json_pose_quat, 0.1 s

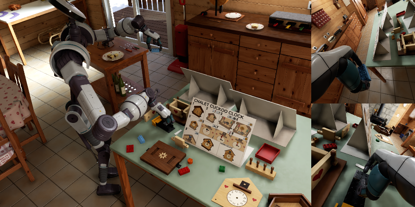R 577 -287 60, 16 11 -98, 59 -81 1, 13, tips 24 34 134, 26 80 135, 9 56 79. L 574 298 352, 1 0 -100, -97 26 -1, 34, tips 22 -24 153, 21 -101 155, 8 -56 78. Base. Camera 446 -1797 1295, 3 82 -58, 99 -10 -9
{"right": {"position": [0.577, -0.287, 0.060], "rotation": [0.026, -0.946, -0.309, -0.095], "gripper": 0.013, "thumb": [0.024, 0.034, 0.134], "index": [0.026, 0.080, 0.135], "middle": [0.009, 0.056, 0.079]}, "left": {"position": [0.574, 0.298, 0.352], "rotation": [0.005, -0.608, 0.794, -0.003], "gripper": 0.034, "thumb": [0.022, -0.024, 0.153], "index": [0.021, -0.101, 0.155], "middle": [0.008, -0.056, 0.078]}, "base": [0.000, 0.000, 0.000]}

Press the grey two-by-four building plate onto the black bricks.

{"right": {"position": [0.578, -0.287, 0.060], "rotation": [0.025, -0.946, -0.310, -0.095], "gripper": 0.000, "thumb": [0.025, 0.039, 0.132], "index": [0.027, 0.075, 0.133]}, "left": {"gripper": 0.019, "thumb": [0.025, -0.060, 0.143], "index": [0.027, -0.064, 0.147], "middle": [0.008, -0.055, 0.079]}}
